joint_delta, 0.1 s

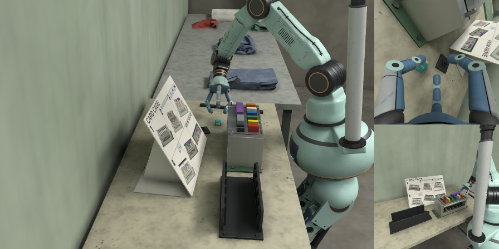R joints 38 39 103 43 75 -96, 377 -120 936, 1 77 -64, 87 31 38, 51, tips 0 -33 147, 29 17 147, -29 17 147. Torso joints 284. Base. Camera 378 1618 1668, 7 -90 -42, -100 -8 1

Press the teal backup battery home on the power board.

R505512496507509492501t500499500i501500500m499500500
